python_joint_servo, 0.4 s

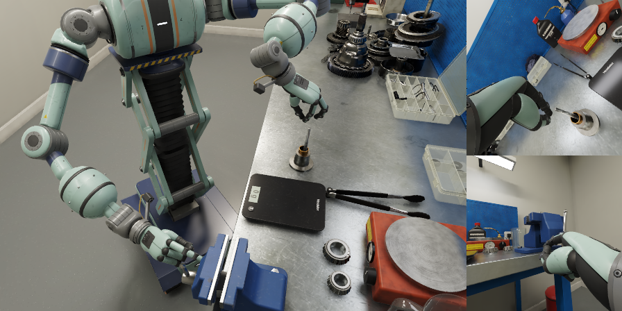R joints 31 40 -52 74 -127 -15 -144, 671 -203 838, 54 66 -51, 78 -18 60, 0, tips 33 78 94, 28 110 122, 5 41 64, -10 38 58. L joints 104 34 -106 104 64 -105 99, 559 222 1038, -15 26 -95, -79 -62 -4, 9, tips 15 -42 123, 23 -51 125, 4 -81 125, -10 -42 60. Torso joints 427. Camera 1096 -351 1562, -63 40 -66, 53 85 0
right.servo_j([0.537, 0.693, -0.913, 1.295, -2.215, -0.262, -2.520])
right.gripper.move(0.000)
right.move_thumb(0.033, 0.078, 0.094)
right.move_index(0.028, 0.110, 0.122)
right.move_middle(0.005, 0.041, 0.064)
right.move_ring(-0.010, 0.038, 0.058)
left.servo_j([1.813, 0.590, -1.844, 1.817, 1.123, -1.836, 1.730])
left.gripper.move(0.009)
left.move_thumb(0.015, -0.042, 0.123)
left.move_index(0.023, -0.051, 0.125)
left.move_middle(0.004, -0.081, 0.125)
left.move_ring(-0.010, -0.042, 0.060)
torso.move(0.427)

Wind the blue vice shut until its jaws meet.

right.servo_j([0.536, 0.693, -0.911, 1.297, -2.214, -0.262, -2.520])
right.move_index(0.028, 0.109, 0.122)
left.servo_j([1.842, 0.588, -1.846, 1.815, 1.146, -1.840, 1.718])
left.gripper.move(0.006)
left.move_thumb(0.015, -0.044, 0.123)
left.move_index(0.023, -0.049, 0.124)
